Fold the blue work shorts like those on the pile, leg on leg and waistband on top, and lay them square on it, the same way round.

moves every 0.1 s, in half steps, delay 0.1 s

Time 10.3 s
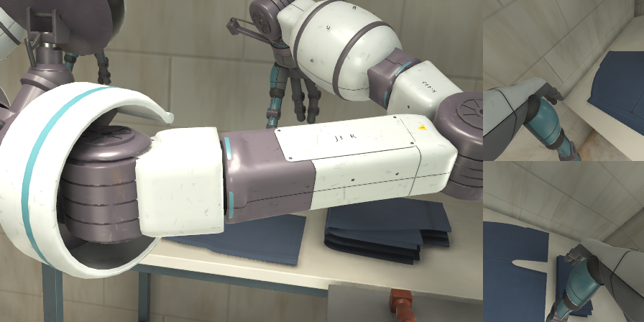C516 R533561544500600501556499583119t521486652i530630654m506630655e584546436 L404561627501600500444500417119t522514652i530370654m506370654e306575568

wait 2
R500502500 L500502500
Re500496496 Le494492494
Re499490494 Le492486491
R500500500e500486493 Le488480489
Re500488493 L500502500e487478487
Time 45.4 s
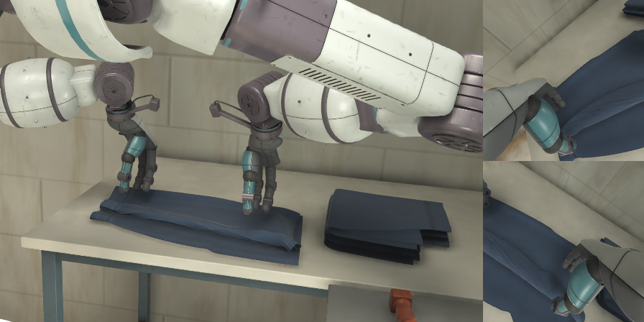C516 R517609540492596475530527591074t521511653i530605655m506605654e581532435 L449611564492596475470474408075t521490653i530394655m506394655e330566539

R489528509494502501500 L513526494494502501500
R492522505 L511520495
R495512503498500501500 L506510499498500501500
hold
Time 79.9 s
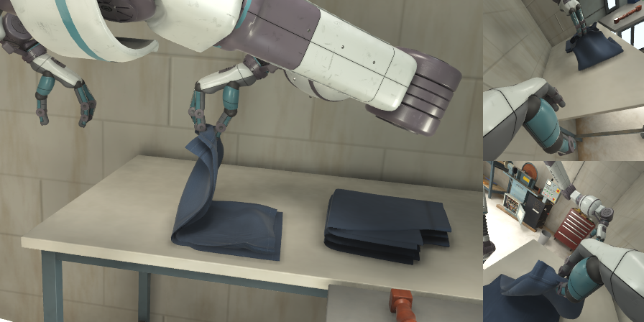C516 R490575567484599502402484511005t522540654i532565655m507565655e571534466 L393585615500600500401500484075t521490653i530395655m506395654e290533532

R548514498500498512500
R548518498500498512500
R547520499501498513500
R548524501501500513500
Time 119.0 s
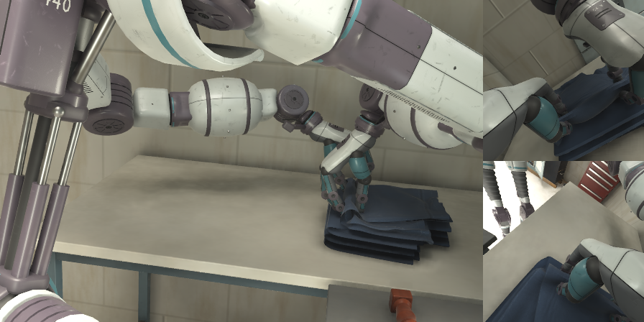C516 R571608546529595493407530520023t521537654i530580657m505580657e604540441 L580609585529596494407529520021t524464653i530423656m505422655e431565570

R498492501t500483498i500513497m501515497 L497494499t499516499i500486498m501487498
R497496502502500503500t500496499i500504499m501503499 L496496500499500503500t500503500i500497500
R496498500t499503500 L496496500501500502500
R494498501499500503500 L496498500502500503500t500497500i500501500m500501500
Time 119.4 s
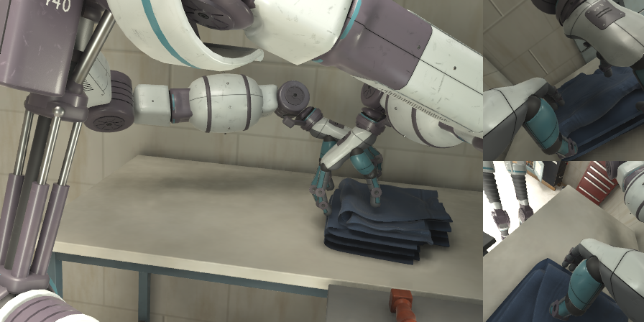C516 R571607546527596494406528520085t522504653i530608654m506609654e604540441 L579607586527596494406527520085t521495653i530390654m506391654e431563571

R494496501499500503500m500499500 L494498501i500501500
R494498501500500504500 L494498501499500503500
R493500500 L493498500499500503500
R493500500 L493498500500500504500
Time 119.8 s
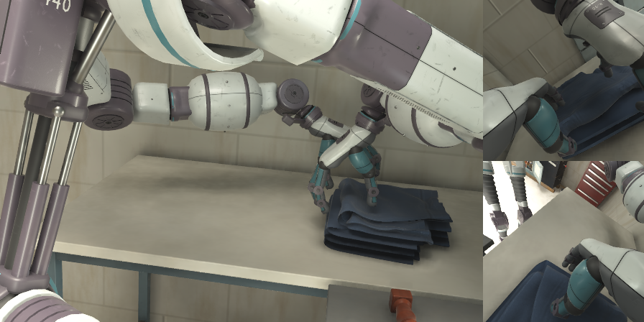C516 R569606547525597494405525520082t521507653i530608654m506609655e604540441 L577607586525597494405525520081t521492653i530391655m506391654e430562572

R491498501501500502500 L492498503
R492498503500500504500 L492500503
R494498501 L492500503499500503500
R494500501 L494500501
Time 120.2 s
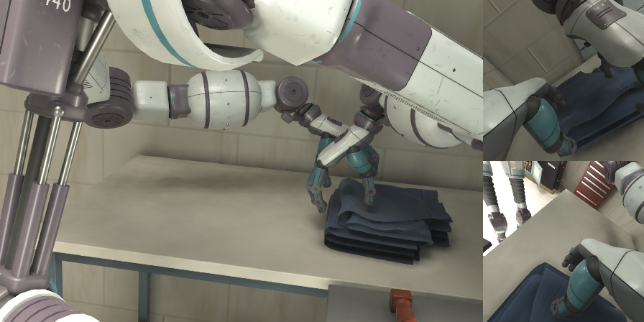C516 R568606547523597495405524520082t521507653i530608654m506609654e604541441 L576606586523597495405524520081t521492653i530391655m506391654e429562573

R493498500501500502500 L494496501502500503500
R491498501502500503500 L493498500
R494496501 L493496500499500503500
R494498501499500503500 L493496500499500503500
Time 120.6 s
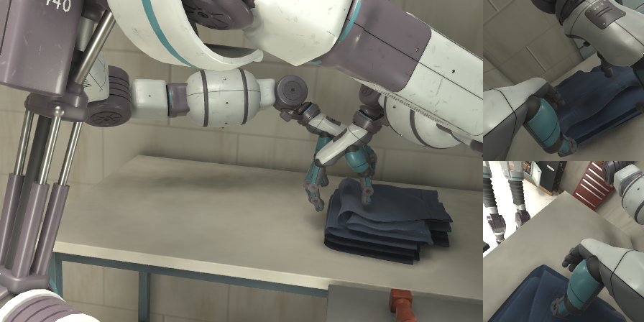C516 R566606547522598495405522521082t521507653i530608654m506609654e604541441 L575606587521598496405522520081t521492653i530391655m506391654e429561573

R494496501499500503500 L496496500
R496494500500500504500 L496496500500500504500
R496492500 L496492500e501484509
R497490499500500504500 L496488500500500504500
